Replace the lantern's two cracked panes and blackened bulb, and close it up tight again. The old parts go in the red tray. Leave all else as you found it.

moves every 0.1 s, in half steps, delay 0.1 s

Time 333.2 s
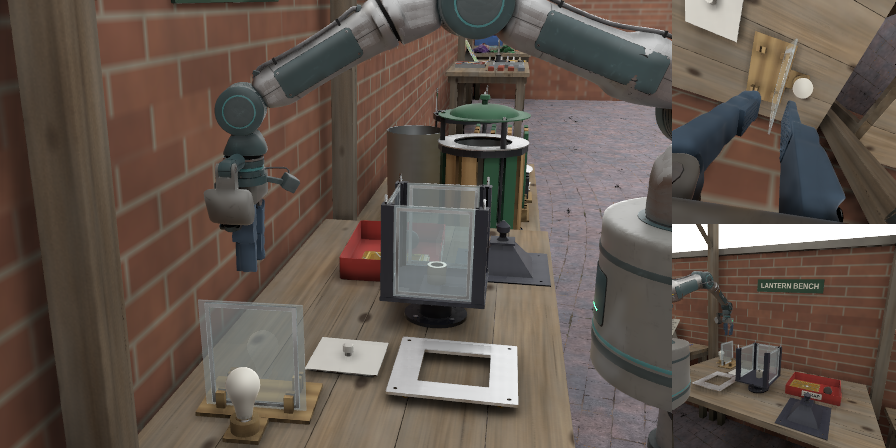C517 R463609529500600500485500401030e550505532

hold
hold
hold
R505496505
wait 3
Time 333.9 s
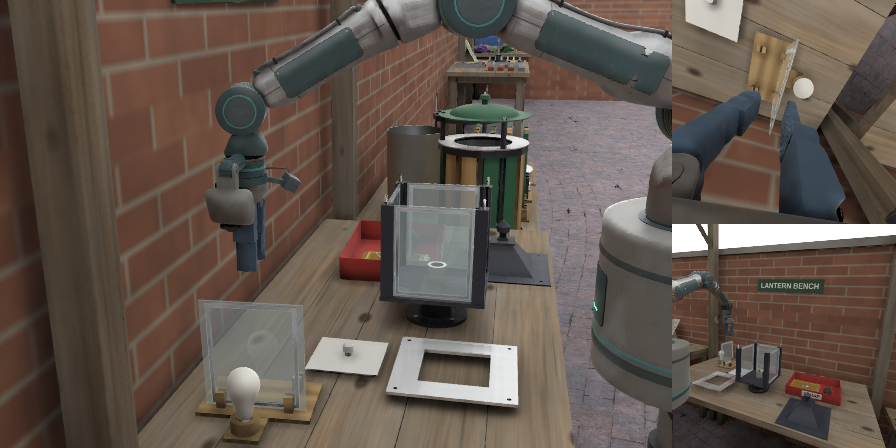C517 R463609530500600500485500401030e550504533

R504514499
R503534495
R503556491500498500500
R500562490
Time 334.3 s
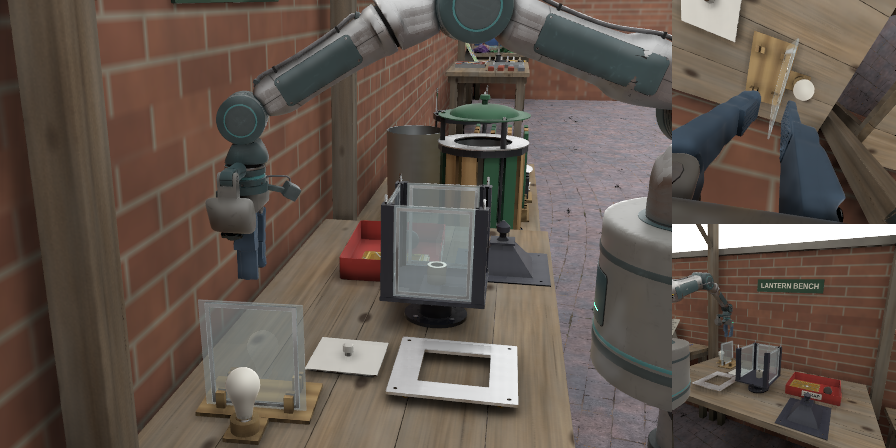C517 R463615529500600500485500401030e549508532

R503562493
R504552497
R502544502
R502540502
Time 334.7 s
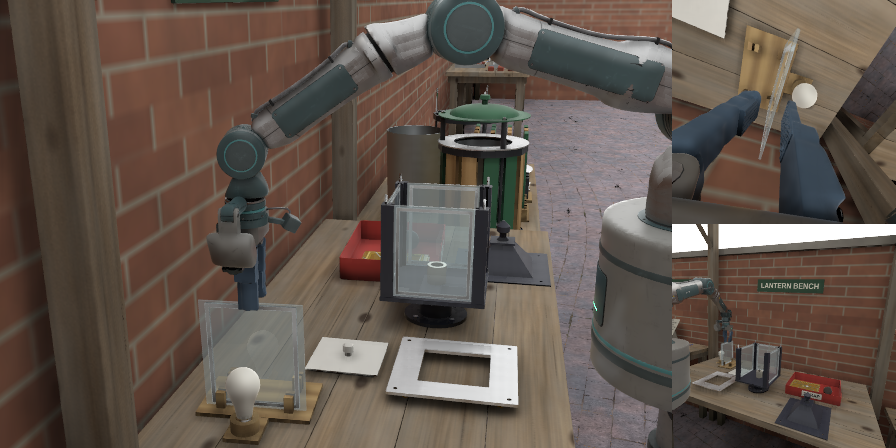C517 R463627528500600500486500401030e546515532

R503534506
R505524507
R506512513
R504504516
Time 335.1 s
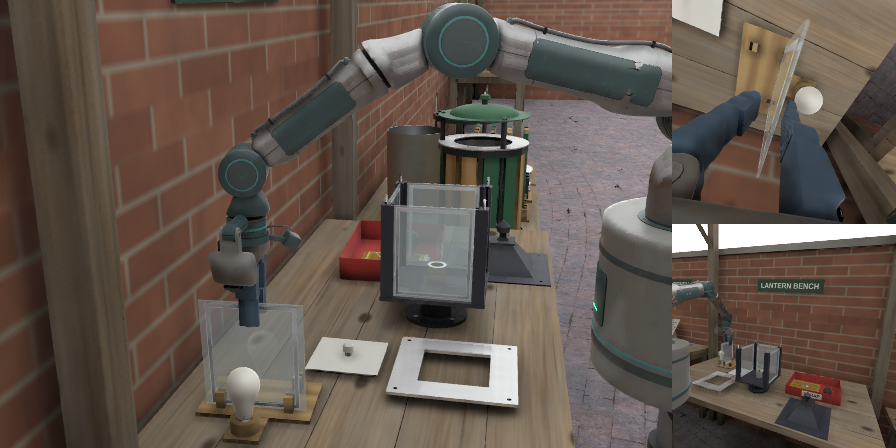C517 R463633529500600500486500401030e545519532

R505498517
R505498517
R507498519
R505498518
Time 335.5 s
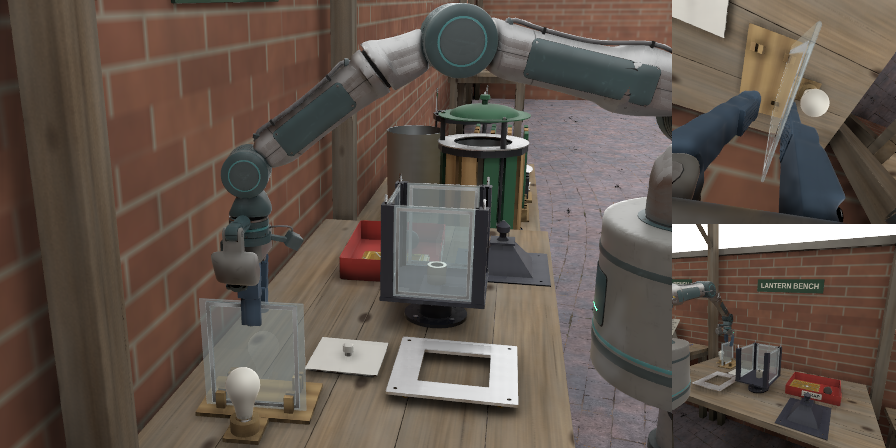C517 R463634532500600500486500401030e545518534

R504496512
hold
R504496501
R504496501500500500470
hold
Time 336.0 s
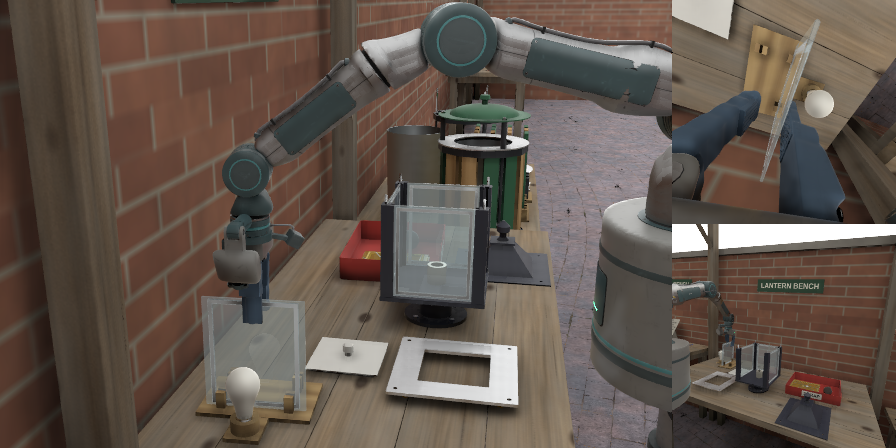C517 R464634534500600500486500401030e545518535

hold
hold
hold
hold
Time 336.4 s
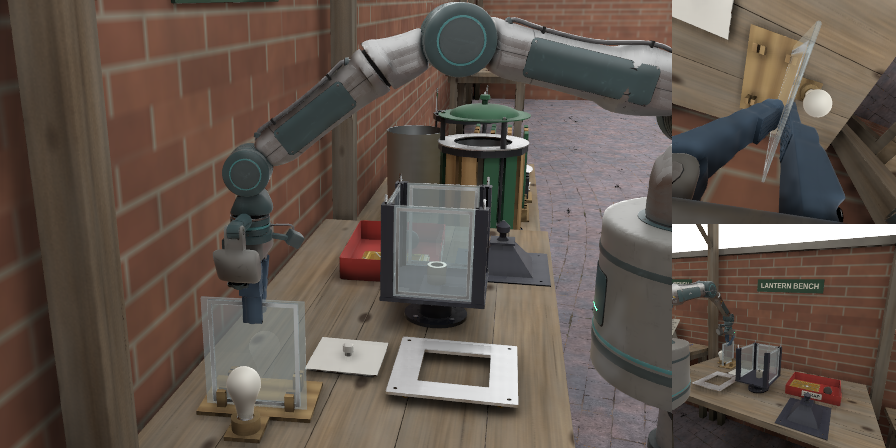C517 R464634534500600500486500401003e545518535

hold
hold
hold
hold
